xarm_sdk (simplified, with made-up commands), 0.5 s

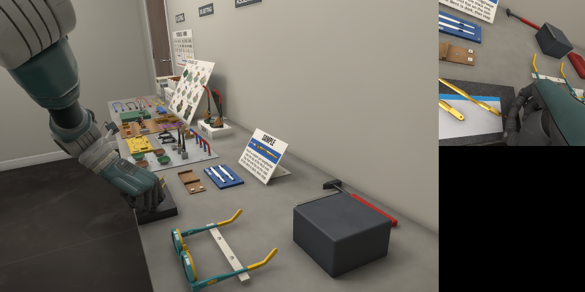R 335 -291 21, 6 5 -100, 68 -73 0, 0, tips 19 39 106, 20 51 108, 7 45 64, -10 42 58, -22 41 52. Base. Camera 130 -868 382, 55 76 -35, 79 -61 -7
arm.set_servo_cartesian([334.9, -291.3, 20.8, -180.0, -4.5, 42.7])
arm.set_gripper_position(0)
arm.move_thumb(18.9, 39.5, 106.3)
arm.move_index(20.1, 50.8, 107.7)
arm.move_middle(6.7, 44.6, 64.0)
arm.move_ring(-10.3, 42.3, 57.5)
arm.move_little(-21.6, 40.7, 52.4)
base.move(0.0, 0.0, 0.0)

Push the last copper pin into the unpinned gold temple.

arm.set_servo_cartesian([334.8, -291.9, 17.8, -180.0, -4.5, 42.7])
arm.set_gripper_position(3)
arm.move_thumb(17.9, 41.5, 105.2)
arm.move_index(20.5, 47.0, 105.0)
arm.move_middle(6.7, 44.6, 65.0)
arm.move_ring(-10.6, 41.8, 57.2)
arm.move_little(-21.2, 40.7, 52.3)
base.move(0.1, 0.1, 0.0)
